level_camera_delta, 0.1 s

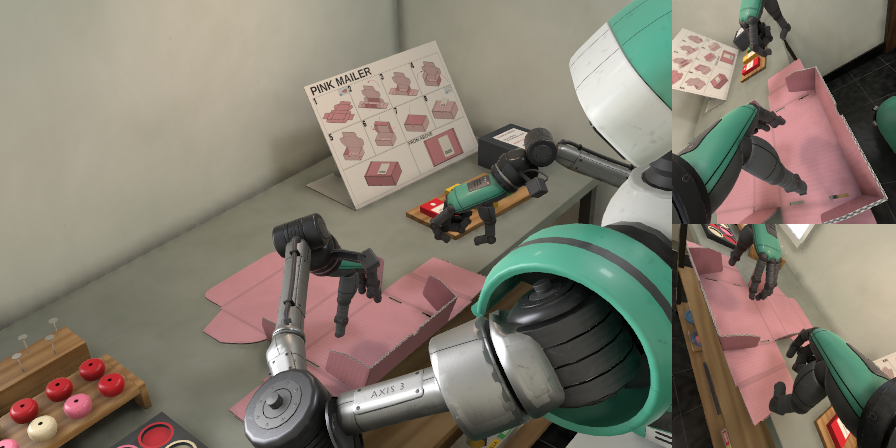R 160 705 1109, -16 99 1, -99 -16 5, 25, tips 16 18 106, 17 75 108, 7 43 74, -10 40 66, -21 39 60. L -29 723 961, 0 100 -2, -55 -2 -84, 96, tips 15 11 123, 21 -98 127, 4 -102 125, -12 -102 122, -28 -101 104. Base. Camera 808, -5 50 86, 100 9 0

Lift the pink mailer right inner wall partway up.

R509513506500515504501t500500500i500501500m500500500r500500500l500500500 L500535500500500500499t500498501i500496499m500499500r500500500l500499500 B500500500
